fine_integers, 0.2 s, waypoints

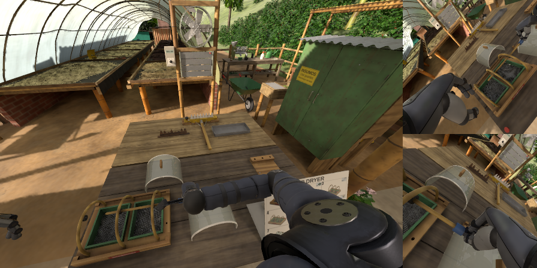R 420 -124 148, 2 5 -100, 95 -30 0, 0, tips 14 41 125, 24 48 125, 6 51 125, -10 41 62, -21 40 56. L 419 330 378, 0 0 -100, -82 58 0, 29, tips 15 -25 124, 24 -69 125, 6 -69 125, -10 -40 66, -22 -39 60. Base. Head -28 38. Camera 126 -41 775, 69 -37 -62, -48 -88 0
42038,-12413,14757,-25070,-18383,-690,0,1419,4102,12465,2363,4803,12489,585,5065,12502,-988,4119,6180,-2120,4005,5616,41912,33002,37788,14425,-27904,13,2851,1468,-2521,12447,2373,-6861,12510,640,-6883,12516,-973,-4011,6580,-2153,-3911,5975,0,0,0,-4967,6717

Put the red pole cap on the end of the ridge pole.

43139,-9074,14944,-25078,-18385,-693,0,1471,4463,12308,2359,4902,12493,579,4928,12437,-988,4118,6275,-2148,4001,5639,41917,33031,37773,14420,-27896,25,2851,1479,-2499,12449,2370,-6808,12509,636,-6848,12512,-978,-4010,6588,-2135,-3912,5983,-6,0,-2,-4963,6717
